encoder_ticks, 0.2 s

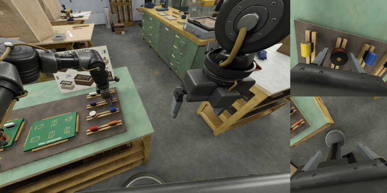R joints 139 29 -82 143 -66 49 -141, 277 -154 344, 0 0 -100, 0 -100 0, 110. L joints 99 17 -121 79 -64 14 -102, 601 195 45, 0 -1 -100, -96 -27 0, 66. Torso joints 810. Base. Camera 129 -6 584, 66 -5 -75, -8 -100 0
3634,2373,1111,3677,1300,2606,444,110,3176,2245,677,2941,1321,2205,882,66,810,0,0,2048

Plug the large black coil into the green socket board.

3634,2373,1111,3677,1300,2606,444,110,3176,2245,677,2941,1321,2205,882,66,810,0,0,2048
